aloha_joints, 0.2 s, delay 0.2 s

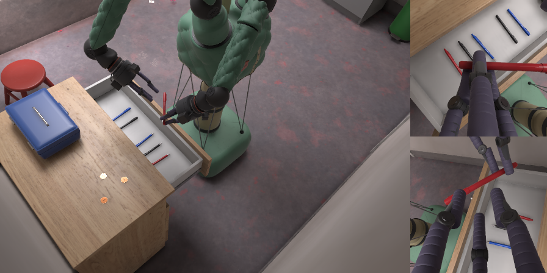R joints 103 -6 53 86 46 79 0, 120 -508 972, 76 36 -54, 56 -78 27, 33. L joints -60 79 13 51 42 53 -61, 211 -513 925, -52 -44 -73, -85 22 47, 14. Torso joints 263. Camera 749 -964 1931, -33 43 -84, 67 73 11
[-1.043, 1.378, 0.231, 0.890, 0.731, 0.925, -1.062, 0.14, 1.805, -0.111, 0.928, 1.507, 0.806, 1.375, -0.002, 0.32, 0.263]

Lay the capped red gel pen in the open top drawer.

[-1.082, 1.464, 0.187, 0.766, 0.766, 1.095, -1.310, 0.00, 1.771, -0.238, 0.910, 1.542, 0.668, 1.286, -0.100, 0.32, 0.263]
